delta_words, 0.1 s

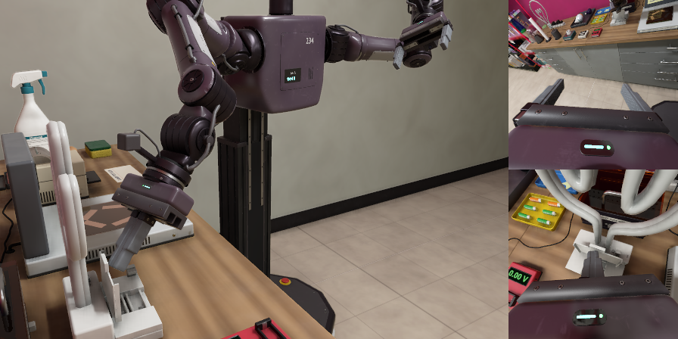R -189 322 542, -42 71 -57, -81 0 59, 0. L 403 88 1109, -35 51 -79, -69 43 59, 110. Camera 415, 0 33 94, 100 0 0

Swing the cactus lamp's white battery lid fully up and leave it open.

R left 6 near 3 tipaway 0 open 1 L right 0 tipaway 0
